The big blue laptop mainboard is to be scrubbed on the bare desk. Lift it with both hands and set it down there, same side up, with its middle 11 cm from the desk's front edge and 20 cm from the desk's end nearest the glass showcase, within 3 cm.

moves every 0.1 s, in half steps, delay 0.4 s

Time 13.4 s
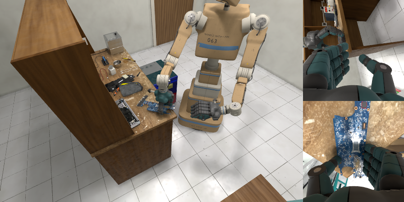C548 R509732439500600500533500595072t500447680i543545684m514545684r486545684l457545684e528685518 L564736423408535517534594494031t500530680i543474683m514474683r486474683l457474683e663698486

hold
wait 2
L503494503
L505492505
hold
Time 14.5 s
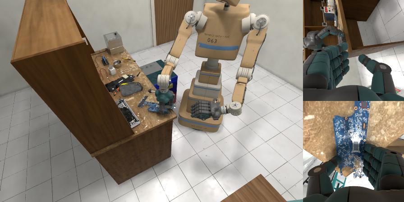C548 R509732438501600500532500595073t500446680i543545684m514545684r486545684l457545684e529685517 L564735424408535517534594494031t500530680i543473683m514473683r486473683l457473683e664699486

Rt500499500i500501500m500501500r500501500l500501500
Rt500498500i500502500m500502500r500502500l500502500
Rt500498500i500503500m500503500r500503500l500503500
Rt500497500i500504500m500504500r500504500l500504500
Rt500492500i500510500m500510500r500510500l500510500
Rt500494500
Rt500497500
hold
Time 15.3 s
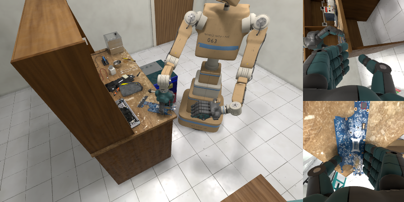C548 R509732438500600500532500595076t500445680i543547684m514547684r486547684l457547684e529685517 L564735424408535517534594494031t500530680i543473683m514473683r486473683l457473683e664699486

hold
hold
R502494502
R501484504
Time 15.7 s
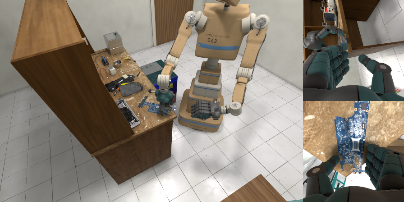C548 R509732438500600500532500595090t500440680i543556684m514556684r486556684l457556684e529685517 L564735424408535517534594494031t500530680i543473683m514473683r486473683l457473683e664699486

R493474506
R475478508
R454486512 L501496504
R436494518502502500500 L491498504500502498500
R427494520 L479500505499502496500
R431496520502502500500 L470502505499502496500
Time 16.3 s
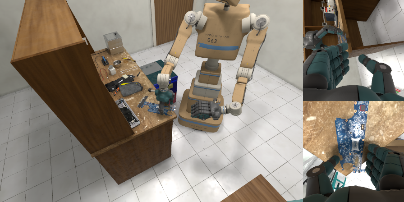C548 R508729439500600500532500595090t500440680i543556684m514556684r486556684l457556684e526683518 L564735424408535517534594494031t500530680i543473683m514473683r486473683l457473683e664699486

R438496518 L471504507499504494500
R458496513 L470500505497504495500
R474494510 L472500504497502495500
R489494507 L475500506499502494500
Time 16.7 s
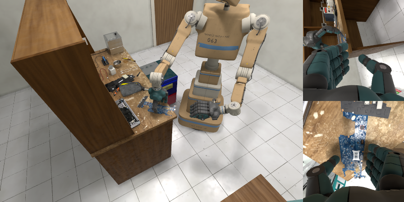C548 R492729443501600501533498594090t500440680i543556684m514556684r486556684l457556684e518678519 L560736424409537518536593493031t500530680i543473683m514473683r486473683l457473683e660697485

L479500507
L489498505500502498500
hold
hold
